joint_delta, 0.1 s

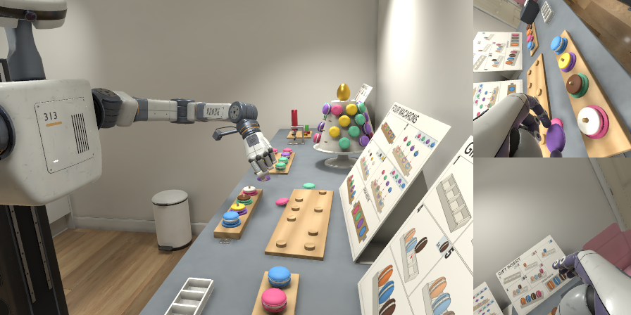R joints -7 47 76 128 -87 85 -111, 351 -447 346, 62 72 -31, 77 -63 7, 96, tips 15 -12 123, 21 106 124, 4 106 125, -13 107 122, -28 104 102. L joints 62 71 -65 107 95 -52 -55, 544 288 61, 36 8 -93, -22 97 0, 20, tips 16 -22 107, 17 -69 108, 6 -44 65, -9 -41 58, -21 -41 53. Torso joints 597. Base. Camera 725 -673 377, -26 94 -24, 97 25 -7

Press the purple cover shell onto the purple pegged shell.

R500499500500500500499500 L539478476559442493613485t501492497i501510496m500499498r499499499l500500499
